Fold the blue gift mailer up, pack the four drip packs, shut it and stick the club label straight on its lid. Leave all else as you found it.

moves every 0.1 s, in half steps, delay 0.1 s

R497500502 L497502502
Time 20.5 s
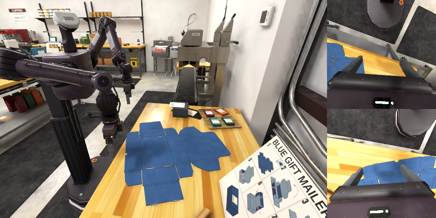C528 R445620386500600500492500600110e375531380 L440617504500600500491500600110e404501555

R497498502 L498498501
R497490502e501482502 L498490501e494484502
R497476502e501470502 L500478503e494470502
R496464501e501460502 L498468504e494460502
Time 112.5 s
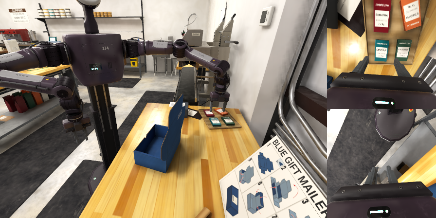C528 R397630408500600500583500555030e331539386 L589627478500600500600500501074e526534512

L496568499
L497572501
L497560501
L497550501
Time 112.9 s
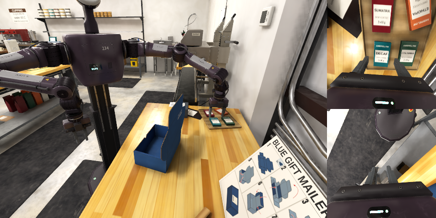C528 R397630408500600500583500555030e331539386 L589639478500600500600500501074e525542508

L496542502
L496522502
L497506501
hold
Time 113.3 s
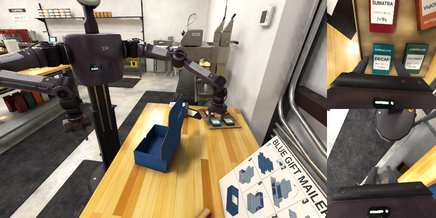C528 R397630408500600500583500555030e331539386 L589647478500600500600500501074e524548504

L497500501500500500477
hold
hold
hold
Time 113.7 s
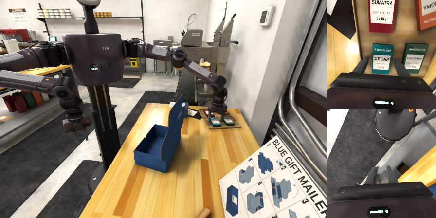C528 R397630408500600500583500555030e331539386 L589647478500600500600500501074e523548504

hold
hold
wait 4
L497500498
hold
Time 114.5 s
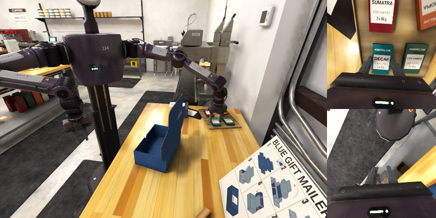C528 R397630408500600500583500555030e331539386 L589647478500600500600500501055e523548504

hold
L496492499
L496454499
L493414503
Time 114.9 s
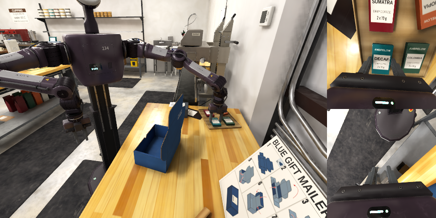C528 R397630408500600500583500555030e331539386 L589647478500600500600500501055e524548504

L471398505500502500500
L442406505500506500500
L412430502502510501500
L390456497501512503500
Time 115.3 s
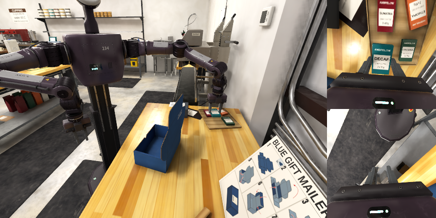C528 R397630408500600500583500555030e330539386 L583627478501600500600499499055e526533521

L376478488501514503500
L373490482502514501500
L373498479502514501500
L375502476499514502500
